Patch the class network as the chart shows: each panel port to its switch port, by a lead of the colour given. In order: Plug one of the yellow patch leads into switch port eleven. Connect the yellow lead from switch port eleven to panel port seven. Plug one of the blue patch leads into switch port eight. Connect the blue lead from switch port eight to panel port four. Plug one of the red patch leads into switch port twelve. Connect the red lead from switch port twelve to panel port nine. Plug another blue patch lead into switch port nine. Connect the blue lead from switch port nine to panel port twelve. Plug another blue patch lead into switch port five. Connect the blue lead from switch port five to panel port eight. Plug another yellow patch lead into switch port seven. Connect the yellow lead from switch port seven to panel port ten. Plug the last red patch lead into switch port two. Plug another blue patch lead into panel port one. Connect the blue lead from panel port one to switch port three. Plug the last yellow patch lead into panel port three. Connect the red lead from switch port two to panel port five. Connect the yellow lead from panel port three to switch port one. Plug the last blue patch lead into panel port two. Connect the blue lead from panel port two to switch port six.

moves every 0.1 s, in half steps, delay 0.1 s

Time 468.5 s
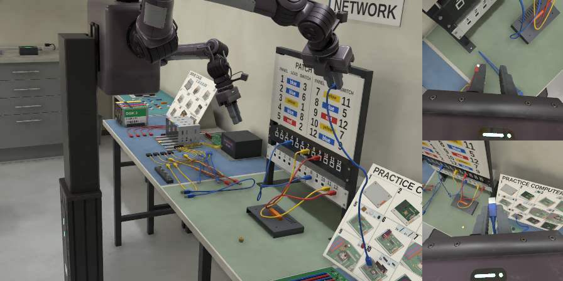C518 R581559562541574553579500439013e471497544 L531629707538591482456500410023e448575767

hold
hold
hold
R494496503
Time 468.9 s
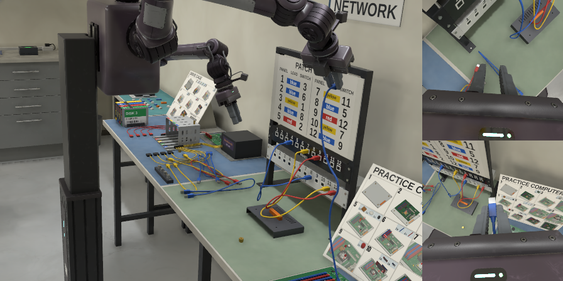C518 R581559562541574553579500439013e471497544 L531629707538591481456500410023e448575767

R494496503
hold
hold
hold
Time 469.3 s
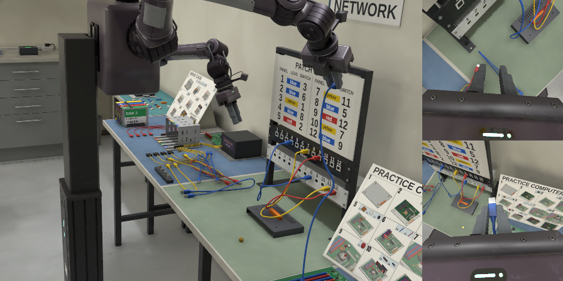C518 R581559563541574553579500439013e471497544 L531629707538591482456500410023e448575767

hold
hold
hold
hold
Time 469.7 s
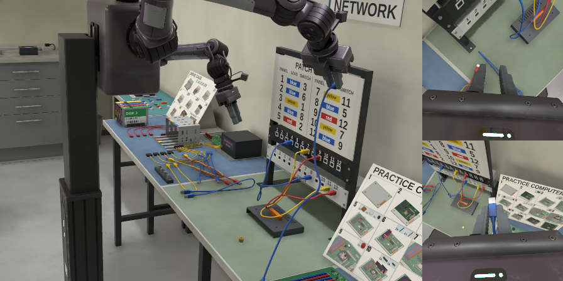C518 R581559563541574553579500439013e471497544 L531629707538591481456500410023e448575767

hold
hold
hold
hold
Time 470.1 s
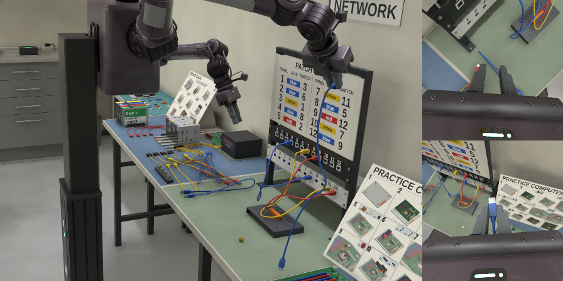C518 R581559563541574553579500439013e471497544 L531629707538591481456500410023e448575767

hold
hold
hold
hold
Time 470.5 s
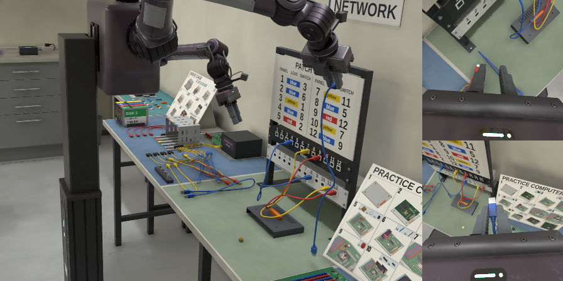C518 R581559563541574553579500439013e471497544 L531629707538591481456500410023e448575767

hold
hold
hold
hold
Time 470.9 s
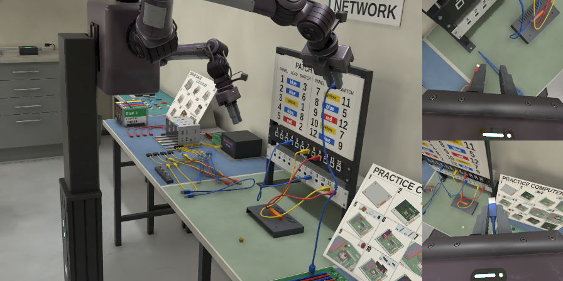C518 R581559563541574553579500439013e471497544 L531629707538591481456500410023e448575767

hold
hold
hold
hold
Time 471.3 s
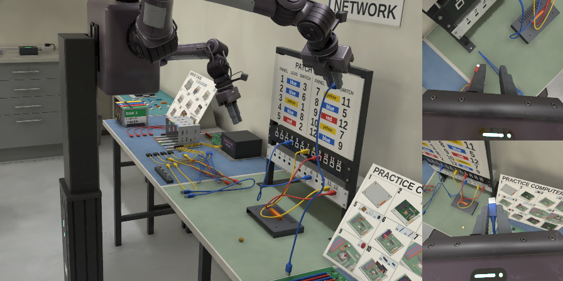C518 R581559563541574553579500439013e471497544 L531629707538591482456500410023e448575767

hold
hold
hold
hold
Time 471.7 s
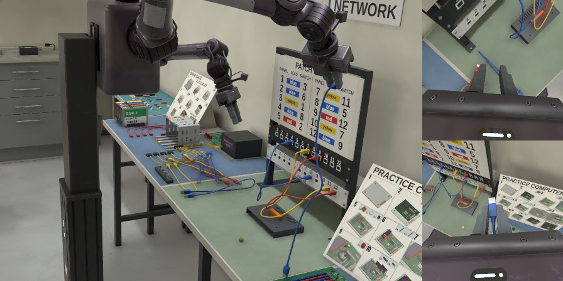C518 R581559563541574553579500439013e471497544 L531629707538591481456500410023e448575767

hold
hold
hold
hold
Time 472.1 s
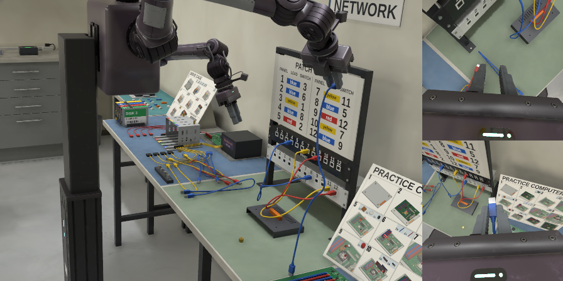C518 R581559563541574553579500439013e471497544 L531629707538591482456500410023e448575767

hold
hold
hold
hold
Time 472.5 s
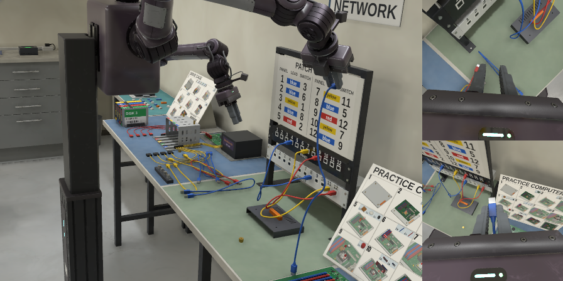C518 R581559563541574553579500439013e471497544 L531629707538591481456500410023e448575767

hold
hold
hold
hold
